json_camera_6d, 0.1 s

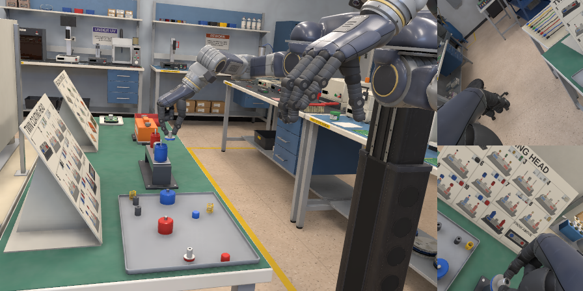R -140 -44 1153, -8 96 26, -96 0 -29, 1, tips 15 36 124, 16 59 125, 7 45 65, -10 42 58, -22 42 52. L 147 -46 559, -8 96 26, 96 0 28, 96, tips 15 12 123, 21 -106 124, 4 -106 125, -13 -107 122, -28 -104 102. Base. Camera 1314, 8 -96 -26
{"right": {"position": [-0.140, -0.044, 1.153], "rotation": [0.277, 0.270, -0.922, -0.958, 0.002, -0.287], "gripper": 0.001, "thumb": [0.015, 0.036, 0.124], "index": [0.016, 0.059, 0.125], "middle": [0.007, 0.045, 0.065], "ring": [-0.010, 0.042, 0.058], "little": [-0.022, 0.042, 0.052]}, "left": {"position": [0.147, -0.046, 0.559], "rotation": [-0.273, -0.269, 0.924, 0.959, 0.001, 0.284], "gripper": 0.096, "thumb": [0.015, 0.012, 0.123], "index": [0.021, -0.106, 0.124], "middle": [0.004, -0.106, 0.125], "ring": [-0.013, -0.107, 0.122], "little": [-0.028, -0.104, 0.102]}, "base": [0.000, 0.000, 0.000]}

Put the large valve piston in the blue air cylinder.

{"right": {"position": [-0.161, -0.055, 1.193], "rotation": [0.276, 0.272, -0.922, -0.958, 0.000, -0.286], "gripper": 0.000, "thumb": [0.016, 0.042, 0.122], "index": [0.017, 0.053, 0.123], "middle": [0.007, 0.044, 0.065], "ring": [-0.010, 0.041, 0.058], "little": [-0.021, 0.041, 0.053]}, "left": {"position": [0.147, -0.046, 0.559], "rotation": [-0.274, -0.267, 0.924, 0.959, 0.001, 0.284], "gripper": 0.096, "thumb": [0.015, 0.012, 0.123], "index": [0.021, -0.106, 0.124], "middle": [0.004, -0.106, 0.125], "ring": [-0.013, -0.107, 0.122], "little": [-0.028, -0.104, 0.102]}, "base": [0.000, 0.000, 0.000]}
